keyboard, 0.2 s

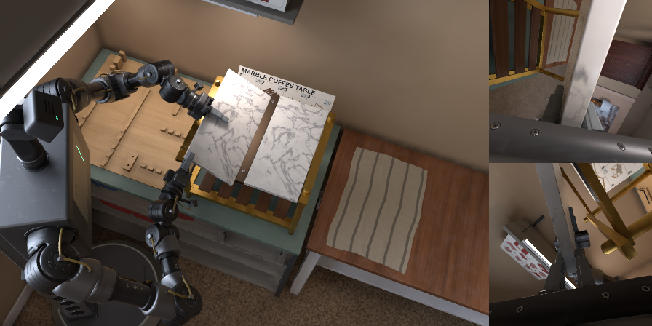R -107 1415 811, 34 -2 94, -39 91 16, 16. L 3 1431 971, 85 43 -31, 40 -90 -16, 23. Base. Camera 1849, 5 87 49, 100 -5 0

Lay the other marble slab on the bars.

R> x16 L> z17
